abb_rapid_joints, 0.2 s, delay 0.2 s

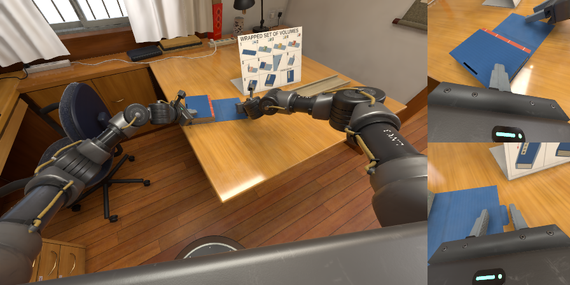R joints 80 30 -104 76 -23 -42 -69, 781 -251 20, 83 -5 -56, 4 -99 14, 45. L joints 57 18 -56 81 -39 -30 -136, 709 11 56, 62 -57 -54, -78 -54 -31, 0. Torso joints 592. Base. Camera 124 -9 543, 62 -8 -78, -13 -99 0
T_ROB_R: MoveAbsJ [80.4,30.2,-104.5,76.5,-23.4,-41.9,-69.3], vmax, fine, tool0;
T_ROB_R: g_MoveTo 45.3;
T_ROB_L: MoveAbsJ [57.0,18.3,-55.9,81.2,-38.9,-29.6,-135.6], vmax, fine, tool0;
T_ROB_L: g_MoveTo 0.0;
Set_torso [592.3];
Set_base [0.0,0.0,0.0];

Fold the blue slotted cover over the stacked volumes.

T_ROB_R: MoveAbsJ [78.0,33.0,-101.4,77.2,-19.7,-36.2,-65.7], vmax, fine, tool0;
T_ROB_R: g_MoveTo 45.4;
T_ROB_L: MoveAbsJ [56.6,18.0,-56.4,80.1,-38.0,-29.0,-136.5], vmax, fine, tool0;
